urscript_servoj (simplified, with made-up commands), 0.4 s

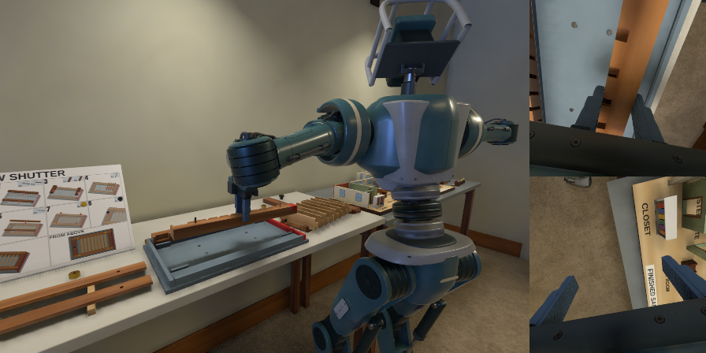R joints 74 88 -76 126 -91 89 -71, 329 -372 158, 0 0 -100, 95 32 0, 110. L joints 105 124 -110 137 -103 90 119, 195 449 120, 0 2 -100, -97 -26 -1, 36. Torso joints 423. Base. Camera -532 620 388, 93 -32 -19, -32 -95 0
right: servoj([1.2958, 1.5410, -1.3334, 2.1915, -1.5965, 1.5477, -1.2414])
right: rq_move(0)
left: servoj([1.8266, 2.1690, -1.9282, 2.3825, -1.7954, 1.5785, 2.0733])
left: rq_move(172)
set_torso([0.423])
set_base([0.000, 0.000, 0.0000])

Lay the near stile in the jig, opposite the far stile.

right: servoj([1.2963, 1.5398, -1.3328, 2.1910, -1.5964, 1.5492, -1.2409])
left: servoj([1.7640, 2.3777, -2.0055, 2.4227, -1.9149, 1.4898, 1.9527])
left: rq_move(255)
set_base([0.000, 0.000, 0.0001])
